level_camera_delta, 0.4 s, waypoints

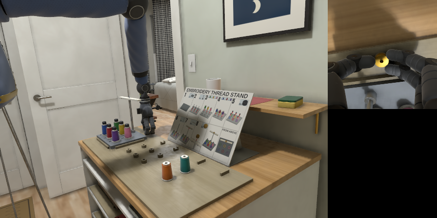R -124 406 1243, 0 100 0, 34 0 -94, 18, tips 0 -25 158, 15 16 160, -15 16 159. Camera 422, -2 21 98, 100 8 0

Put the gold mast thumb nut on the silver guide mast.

R501449501499486500485t500505499i500494498m500495499
